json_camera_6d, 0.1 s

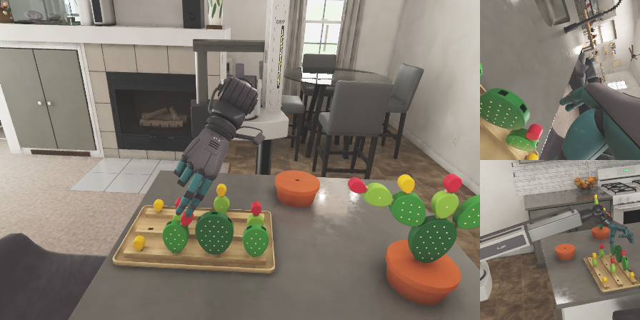R -100 73 624, -51 77 37, -5 40 -92, 93, tips 15 -9 122, 24 103 119, 6 104 123, -9 32 78, -18 32 70. Base. Camera 507, 2 -90 -43
{"arm": {"position": [-0.100, 0.073, 0.624], "rotation": [0.856, 0.491, 0.163, -0.054, 0.398, -0.916], "gripper": 0.093, "thumb": [0.015, -0.009, 0.122], "index": [0.024, 0.103, 0.119], "middle": [0.006, 0.104, 0.123], "ring": [-0.009, 0.032, 0.078], "little": [-0.018, 0.032, 0.070]}, "base": [0.000, 0.000, 0.000]}

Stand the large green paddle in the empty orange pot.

{"arm": {"position": [-0.094, 0.072, 0.623], "rotation": [0.881, 0.449, 0.146, -0.056, 0.405, -0.913], "gripper": 0.082, "thumb": [0.015, -0.001, 0.122], "index": [0.024, 0.095, 0.121], "middle": [0.006, 0.093, 0.123], "ring": [-0.009, 0.031, 0.078], "little": [-0.018, 0.032, 0.070]}, "base": [0.000, 0.000, 0.000]}
